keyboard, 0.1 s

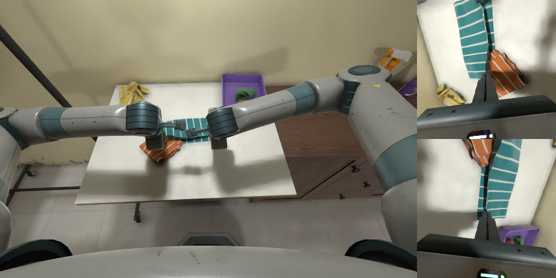R 21 591 423, -6 87 50, -8 -50 86, 2. L -175 573 398, -7 90 44, 14 44 -89, 2. Base. Head 0 56. Camera 1445, 0 83 56, 100 0 0

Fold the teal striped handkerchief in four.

R> z3 L> z2
